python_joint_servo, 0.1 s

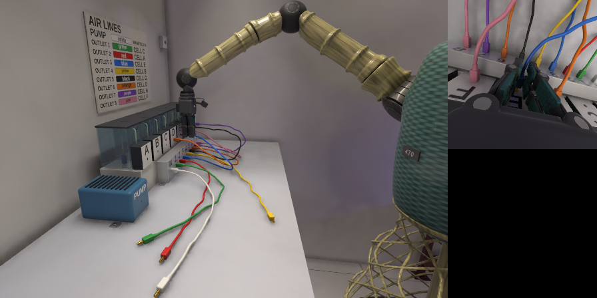R joints 134 28 9 80 -32 -57 13, 846 -455 125, 0 0 -100, 15 99 0, 13. Torso joints 529. Base. Camera 689 629 379, 0 -96 -29, -100 0 1
arm.servo_j([2.340, 0.492, 0.158, 1.398, -0.551, -1.001, 0.220])
arm.gripper.move(0.013)
torso.move(0.529)
base.move(0.000, 0.000, 0.000)

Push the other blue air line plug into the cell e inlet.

arm.servo_j([2.334, 0.491, 0.161, 1.386, -0.549, -1.003, 0.215])
arm.gripper.move(0.007)
